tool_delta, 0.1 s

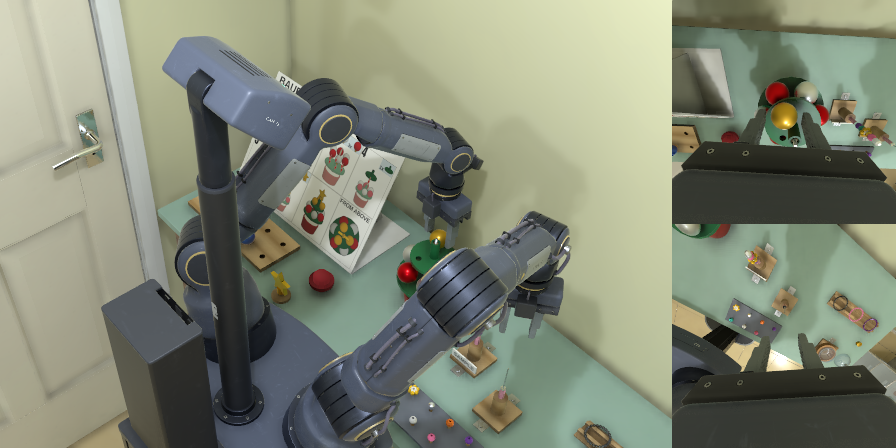R 336 1216 985, 0 100 0, 97 1 -22, 40. L 235 1309 1305, 0 100 0, 62 0 -78, 51. Base. Camera 1497, 1 70 71, 100 -2 0

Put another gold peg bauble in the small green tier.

R500500500 L493486471500500501500 B500500500
